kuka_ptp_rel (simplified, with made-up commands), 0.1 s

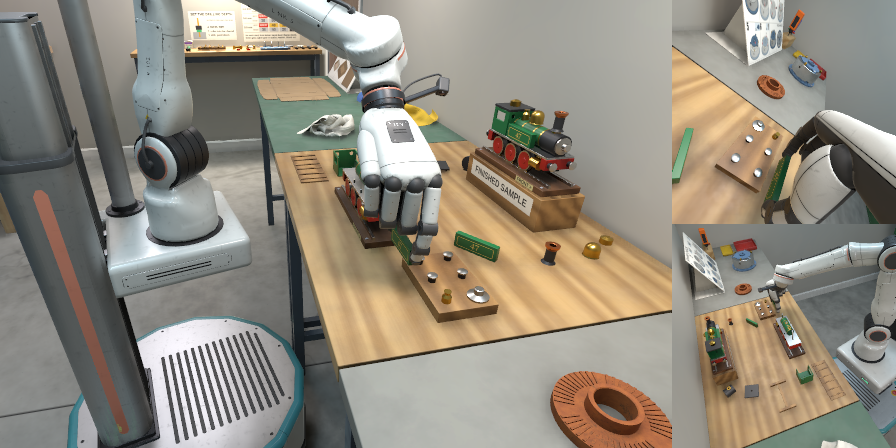R joints 48 1 112 -56 60 60, 342 -460 921, 0 0 -100, -23 -97 0, 48, tips 21 18 177, 21 113 178, 9 62 94, -14 58 84, -30 58 76. Torso joints 362. Base. Camera -11 -928 1260, 39 78 -48, 90 -44 1

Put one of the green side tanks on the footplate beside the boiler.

PTP_REL {A1 -2.27, A2 0.15, A3 -1.99, A4 -0.61, A5 3.60, A6 -0.57}
GRIP(33.4)
SET_middle({middle_x 0.0, middle_y 0.0, middle_z -1.4})
SET_ring({ring_x -0.2, ring_y 0.4, ring_z -1.4})
SET_little({little_x -0.5, little_y 0.9, little_z -2.0})
